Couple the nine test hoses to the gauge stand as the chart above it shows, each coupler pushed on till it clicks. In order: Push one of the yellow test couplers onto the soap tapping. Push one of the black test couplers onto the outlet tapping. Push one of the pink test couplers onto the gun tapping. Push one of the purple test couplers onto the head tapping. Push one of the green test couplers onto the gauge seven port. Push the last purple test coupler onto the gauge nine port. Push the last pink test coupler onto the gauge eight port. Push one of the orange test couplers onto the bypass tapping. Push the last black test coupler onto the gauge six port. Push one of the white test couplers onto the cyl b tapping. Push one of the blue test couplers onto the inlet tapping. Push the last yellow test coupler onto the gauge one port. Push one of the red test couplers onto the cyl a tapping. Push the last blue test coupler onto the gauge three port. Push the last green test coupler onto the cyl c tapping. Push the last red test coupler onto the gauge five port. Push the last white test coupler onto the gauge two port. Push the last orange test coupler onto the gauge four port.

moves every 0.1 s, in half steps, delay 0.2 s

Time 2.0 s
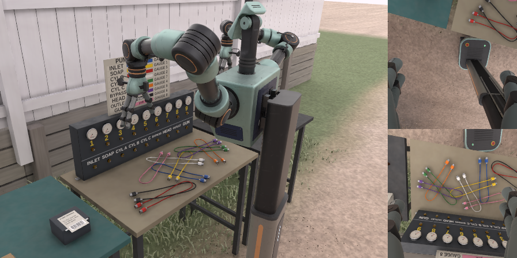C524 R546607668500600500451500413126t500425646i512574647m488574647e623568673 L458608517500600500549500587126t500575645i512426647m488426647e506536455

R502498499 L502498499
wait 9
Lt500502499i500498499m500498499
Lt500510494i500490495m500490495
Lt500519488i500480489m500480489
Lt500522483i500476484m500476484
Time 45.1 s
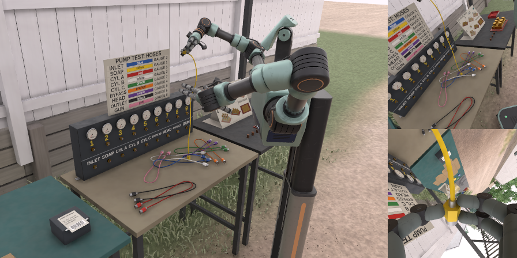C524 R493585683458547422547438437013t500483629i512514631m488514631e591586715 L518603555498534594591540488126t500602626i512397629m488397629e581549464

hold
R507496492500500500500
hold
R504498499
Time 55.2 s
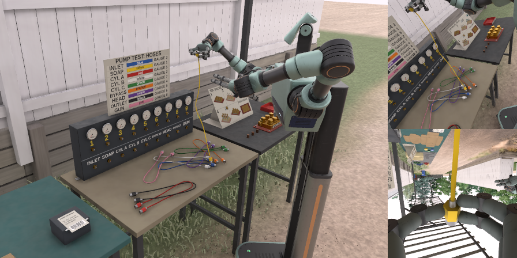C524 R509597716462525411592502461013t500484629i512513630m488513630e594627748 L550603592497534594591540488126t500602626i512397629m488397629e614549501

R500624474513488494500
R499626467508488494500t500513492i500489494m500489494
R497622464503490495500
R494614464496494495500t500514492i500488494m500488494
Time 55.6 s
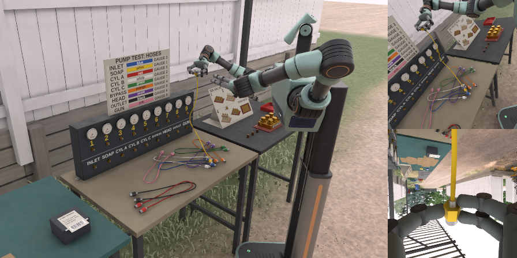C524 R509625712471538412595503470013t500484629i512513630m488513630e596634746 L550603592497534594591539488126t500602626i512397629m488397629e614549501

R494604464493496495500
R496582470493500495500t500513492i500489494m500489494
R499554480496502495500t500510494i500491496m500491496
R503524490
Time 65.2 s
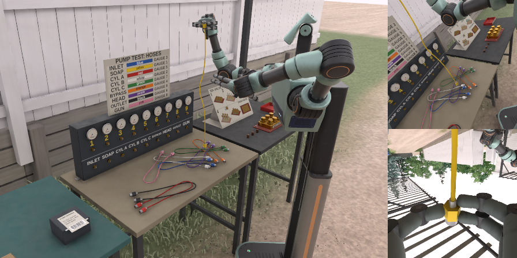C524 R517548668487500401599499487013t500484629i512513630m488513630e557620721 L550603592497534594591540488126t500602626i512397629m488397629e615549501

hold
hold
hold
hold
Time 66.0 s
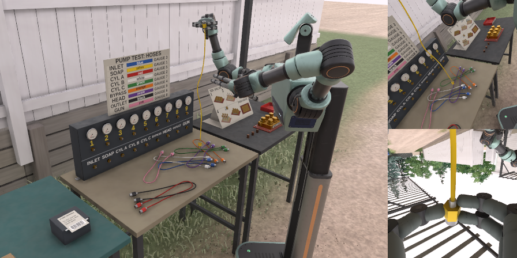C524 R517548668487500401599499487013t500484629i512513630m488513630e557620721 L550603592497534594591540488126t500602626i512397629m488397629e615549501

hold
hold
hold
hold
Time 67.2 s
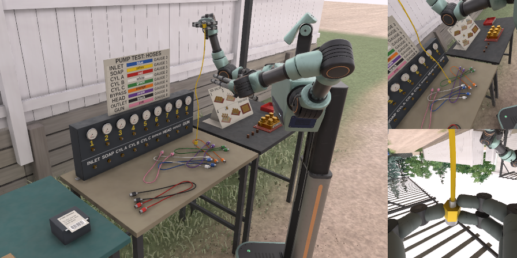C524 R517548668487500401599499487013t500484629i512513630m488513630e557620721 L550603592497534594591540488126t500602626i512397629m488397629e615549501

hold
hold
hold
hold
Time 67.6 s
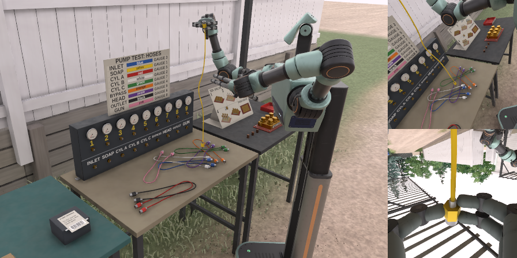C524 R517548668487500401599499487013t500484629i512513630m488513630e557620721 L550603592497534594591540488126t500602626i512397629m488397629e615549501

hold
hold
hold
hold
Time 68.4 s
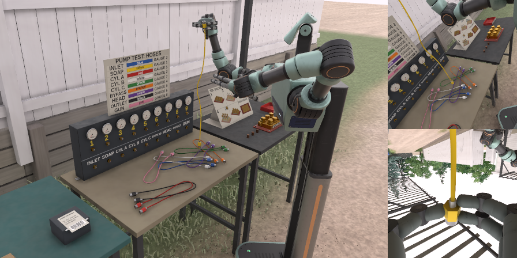C524 R517548668487500401599499487013t500484629i512513630m488513630e557620721 L550603592497534594591540488126t500602626i512397629m488397629e615549501

hold
hold
hold
hold
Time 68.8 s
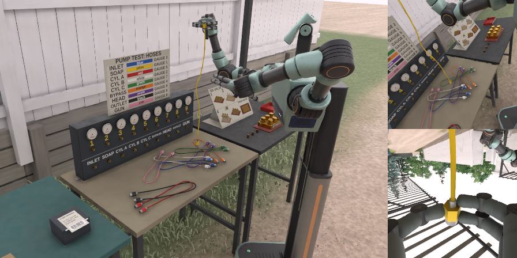C524 R517548668487500401599499487013t500484629i512513630m488513630e557620721 L550603592497534594591540488126t500602626i512397629m488397629e615549501

hold
hold
hold
hold
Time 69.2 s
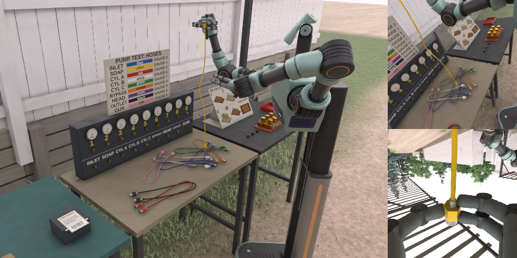C524 R517548668487500401599499487013t500484629i512513630m488513630e557620721 L550603592497534594591540488126t500602626i512397629m488397629e615549501

hold
hold
hold
hold
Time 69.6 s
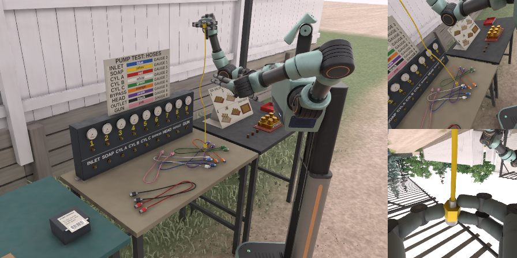C524 R517548668487500401599499487013t500484629i512513630m488513630e557620721 L550603592497534594591540488126t500602626i512397629m488397629e615549501

hold
hold
hold
hold
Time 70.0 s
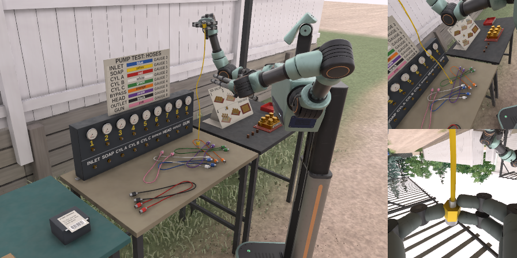C524 R517548668487500401599499487013t500484629i512513630m488513630e557620721 L550603592497534594591540488126t500602626i512397629m488397629e615549501

hold
hold
hold
hold
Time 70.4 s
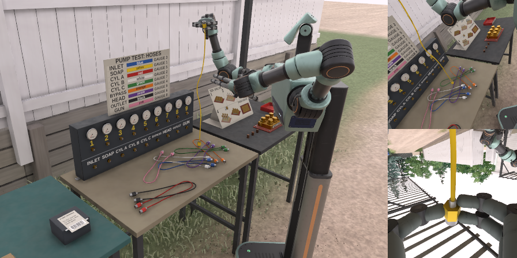C524 R517548668487500401599499487013t500484629i512513630m488513630e557620721 L550603592497534594591540488126t500602626i512397629m488397629e615549501

hold
hold
hold
hold
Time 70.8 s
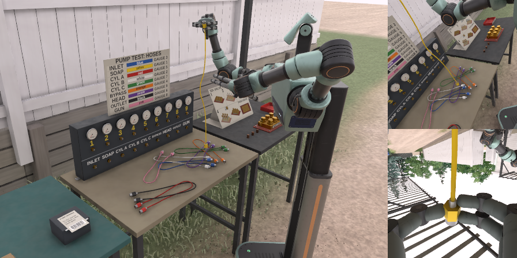C524 R517548668487500401599499487013t500484629i512513630m488513630e557620721 L550603592497534594591540488126t500602626i512397629m488397629e615549501

hold
hold
hold
hold
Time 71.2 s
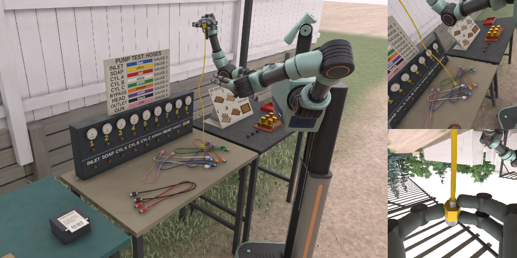C524 R517548668487500401599499487013t500484629i512513630m488513630e557620721 L550603592497534594591540488126t500602626i512397629m488397629e615549501

hold
hold
hold
hold
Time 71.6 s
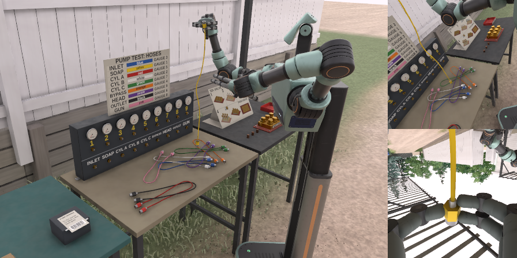C524 R517548668487500401599499487013t500484629i512513630m488513630e557620721 L550603592497534594591540488126t500602626i512397629m488397629e615549501

hold
hold
hold
hold
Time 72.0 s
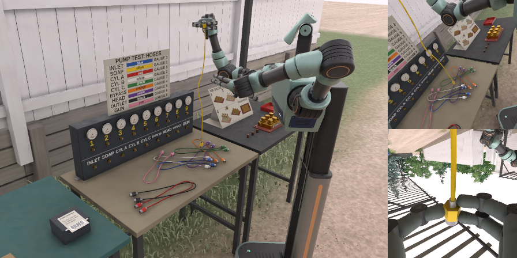C524 R517548668487500401599499487013t500484629i512513630m488513630e557620721 L550603592497534594591540488126t500602626i512397629m488397629e615549501

hold
hold
hold
hold
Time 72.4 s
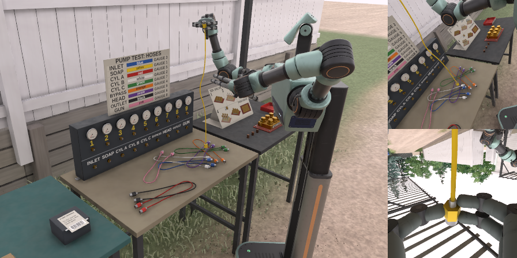C524 R517548668487500401599499487013t500484629i512513630m488513630e557620721 L550603592497534594591540488126t500602626i512397629m488397629e615549501

hold
hold
hold
hold
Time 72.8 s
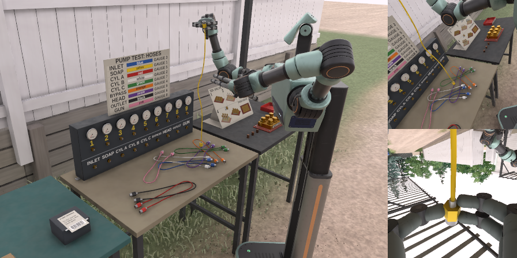C524 R517548668487500401599499487013t500484629i512513630m488513630e557620721 L550603592497534594591540488126t500602626i512397629m488397629e615549501

hold
hold
hold
hold
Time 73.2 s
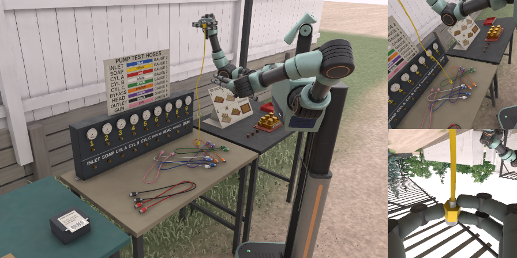C524 R517548668487500401599499487013t500484629i512513630m488513630e557620721 L550603592497534594591540488126t500602626i512397629m488397629e615549501

hold
hold
hold
hold
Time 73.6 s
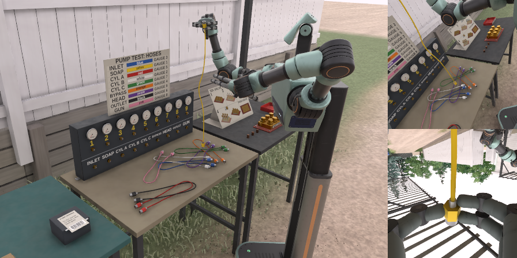C524 R517548668487500401599499487013t500484629i512513630m488513630e557620721 L550603592497534594591540488126t500602626i512397629m488397629e615549501

hold
hold
hold
hold
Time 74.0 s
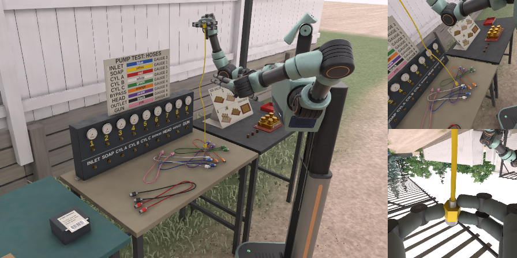C524 R517548668487500401599499487013t500484629i512513630m488513630e557620721 L550603592497534594591540488126t500602626i512397629m488397629e615549501

B501502500
B505506500
B511513500
B516519500
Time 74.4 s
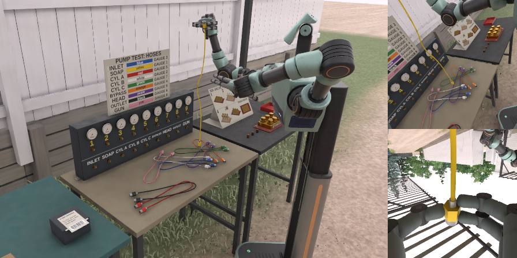C524 R517548668487500401599499487013t500484629i512513630m488513630e557620720 L550603592497534594591540488126t500602626i512397629m488397629e614549501

B521526499
B526531499
B531538500
B534541500
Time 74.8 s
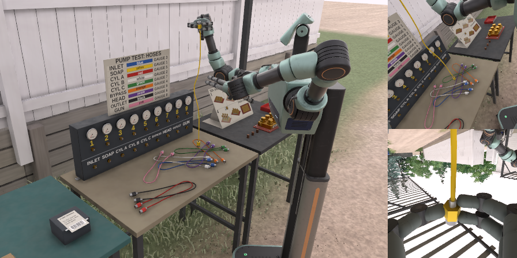C524 R509548660487500401599499487013t500484629i512513630m488513630e550620713 L543603583498534594591540488126t500602626i512397629m488397629e608549494

B538546499
B540548499
B543552500
B544553500
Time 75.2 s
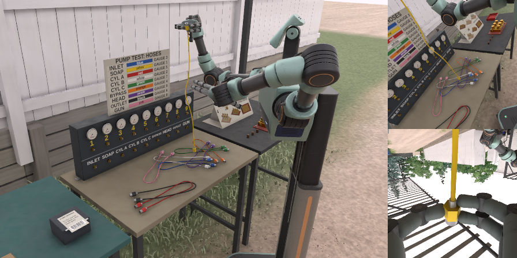C524 R494548641486500401599499486013t500484629i512513630m488513630e536620696 L527603565498534594591540488126t500602626i512397629m488397629e593549477

B546556499
B546555499
B545554500
B544553500
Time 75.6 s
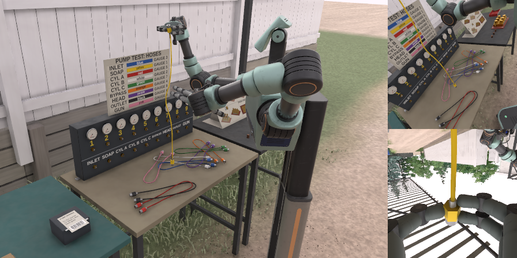C524 R472548615486500401599499486013t500484629i512513630m488513630e512620668 L505603539498534594591539488126t500602626i512397629m488397629e568549448

Rt500514491i500489494 B544553499
B542550499
B538546500
B535542500
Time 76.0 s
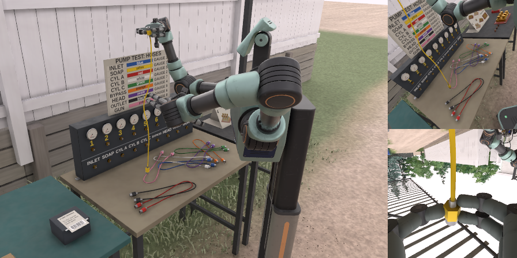C524 R456548596486500401599499486013t500484629i512513630m488513630e498620651 L488603520498534594591540488126t500602626i512397629m488397629e554549431

B532538499
B526532499
B522527500
B517521500
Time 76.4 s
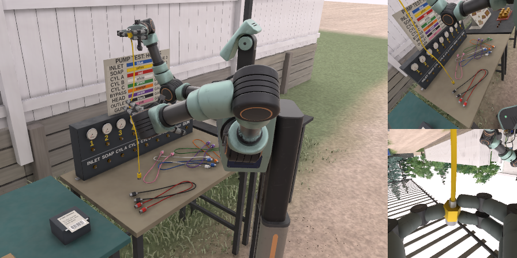C524 R440548578486501401599499486013t500484629i512513630m488513630e482620633 L472604502498534594591539488126t500602626i512397629m488397629e538549413

R508498507 B512514500
B506508500
hold
hold
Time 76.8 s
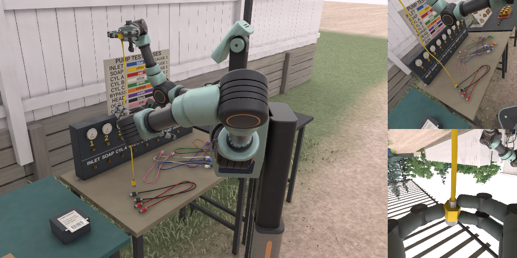C524 R433548570486501401599499486013t500484629i512513630m488513630e474620624 L466603494498534594591540488126t500602626i512397629m488397629e530549403

hold
hold
hold
hold
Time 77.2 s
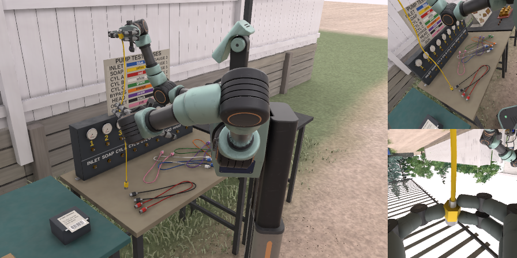C524 R434548571486500401599499486013t500484629i512513630m488513630e474620623 L467603495498534594591540487126t500602626i512397629m488397629e530549403

hold
hold
hold
hold
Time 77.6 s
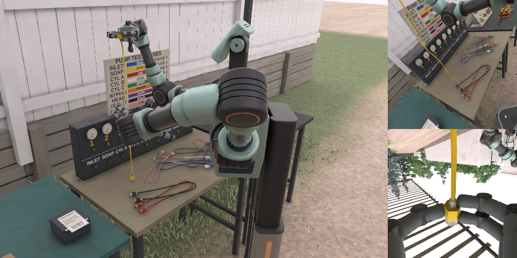C524 R433548570486500401599499486013t500484629i512513630m488513630e474620623 L466603494498534594591539488126t500602626i512397629m488397629e530549403

hold
hold
R507500505503502500500
R513502513508504501500
